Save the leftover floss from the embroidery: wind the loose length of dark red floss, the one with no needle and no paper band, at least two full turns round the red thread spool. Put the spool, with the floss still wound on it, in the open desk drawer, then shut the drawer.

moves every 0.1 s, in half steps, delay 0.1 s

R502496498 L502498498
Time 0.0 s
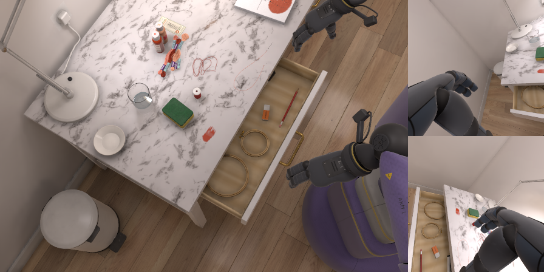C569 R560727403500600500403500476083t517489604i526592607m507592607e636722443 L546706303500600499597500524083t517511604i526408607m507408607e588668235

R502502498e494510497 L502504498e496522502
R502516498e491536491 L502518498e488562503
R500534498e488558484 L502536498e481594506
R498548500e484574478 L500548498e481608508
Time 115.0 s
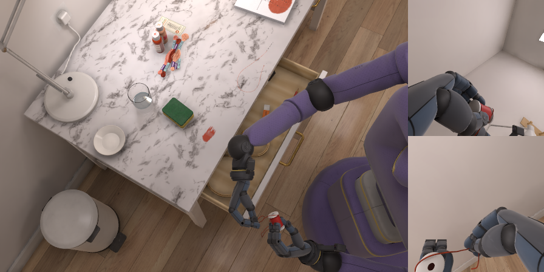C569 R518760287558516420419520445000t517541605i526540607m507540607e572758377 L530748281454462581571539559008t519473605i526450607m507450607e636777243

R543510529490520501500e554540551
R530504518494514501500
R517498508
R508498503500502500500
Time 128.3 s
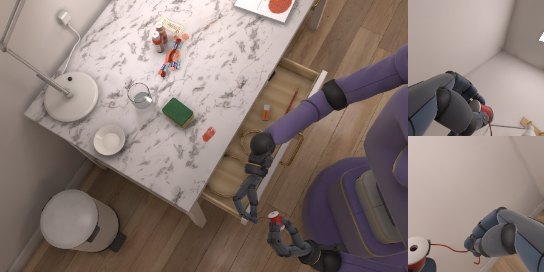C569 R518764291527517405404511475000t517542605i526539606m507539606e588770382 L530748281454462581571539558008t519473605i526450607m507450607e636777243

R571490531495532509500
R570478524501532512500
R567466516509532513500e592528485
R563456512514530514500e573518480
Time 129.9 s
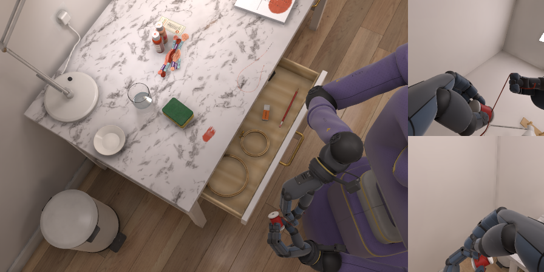C569 R532727280500575434401491490000t517542605i526539606m507539606e564749368 L530748281454462581571539559008t519473605i526450607m507450607e636777243

R438492466512472481500e454424501
R435504470507472479500e468442496
R436516478499474478500e483468492
R437528484493474477500
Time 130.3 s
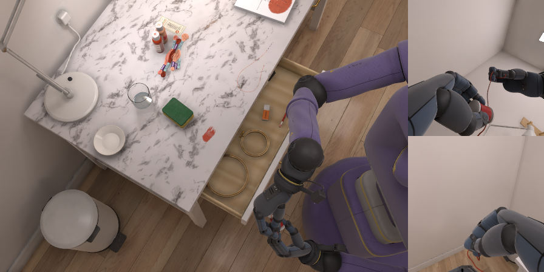C569 R520729275522576438404505472000t517542605i526539606m507539606e556737367 L530748281454462581571539559008t519473605i526450606m507450607e636777243

R443540491487476476500
R450548498481480478500
R461556505477486477500
R468560512474492479500
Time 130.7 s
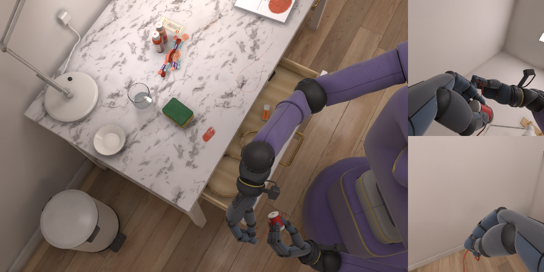C569 R510739274544561434412517456000t517542605i526539606m507539606e557738365 L530748281454462581571539559008t519473605i526450606m507450607e636777243

R480562520472498481500
R493564525470502482500
R506562531467508486500
R516558534467514488500
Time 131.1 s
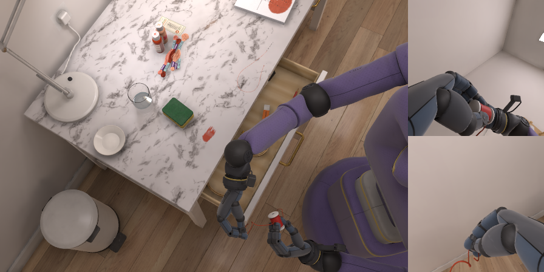C569 R507752279550539422413518454000t517542605i526539606m507539606e564750367 L530748281454462581571539559008t519473605i526450606m507450607e636777243

R528550538471518492500e559568543
R538542539472522495500
R550534540476526499500
R554524537482528502500
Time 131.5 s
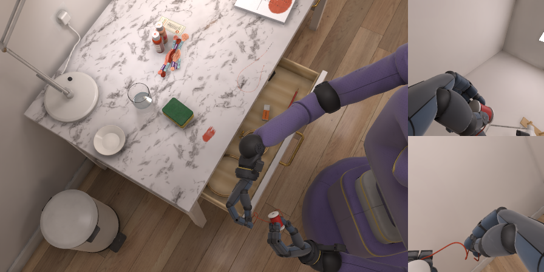C569 R514762287537521409407513466000t517542605i526539606m507539606e580765377 L530748281454462581571539558008t519473605i526450606m507450607e636777243

R547510530488526503500
R536502520492520503500
R521500511
hold
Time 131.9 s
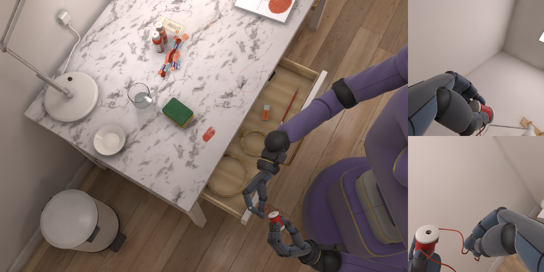C569 R521764292522516404403510479000t517542605i526539606m507539606e592772383 L530748281454462581571539559008t519473605i526450606m507450607e636777243

R502496498500500500500
hold
hold
hold
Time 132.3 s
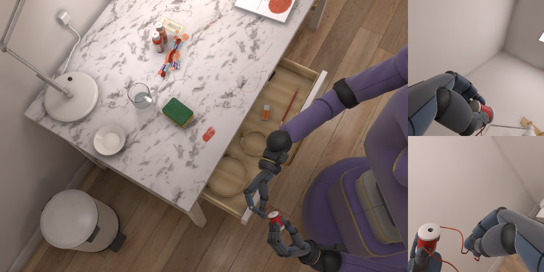C569 R521764292522516404403510479000t517542605i526539606m507539606e592772383 L530748281454462581571539559008t519473605i526450606m507450607e636777243

R502498500
R504502502
R505514507500504502500
R514522516500512504500
R545516526501522506500
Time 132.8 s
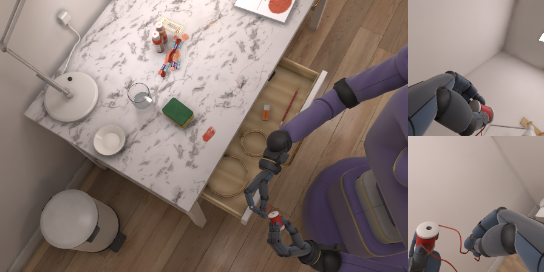C569 R521766293520516403402509481000t517542605i526539606m507539606e596773384 L530748281454462581571539559008t519473605i526450606m507450607e636777243

R571494531505530511500
R580468526508532515500
R571448514514530516500e599522463
R560436503522526515500e561510463
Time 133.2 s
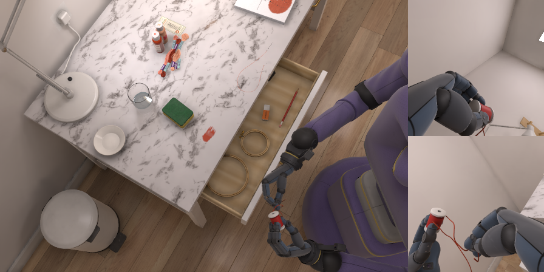C569 R536762299495524403400500505000t517542605i526539606m507539606e619780380 L530748281454462581571539559008t519473605i526450606m507450607e636777243

R549426494527522513500e520504464
R538422486531516512500e476500465
R525420479533510510500e427492467
R510420469535504508500e381478466
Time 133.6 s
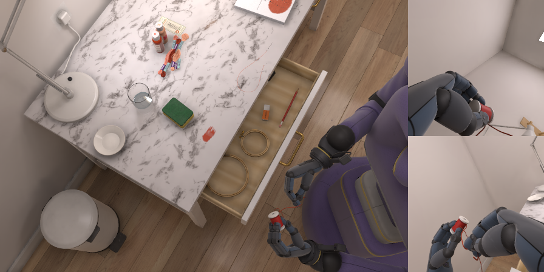C569 R544747296481543412402489515000t517542605i526539606m507539606e615780373 L530748281454462581571539559008t519473605i526450606m507450607e636777243

R496424463537496506500e351458464
R483432460538490503500e339436465
R469440456535486496500e345414469
R457450453531480492500e362400478
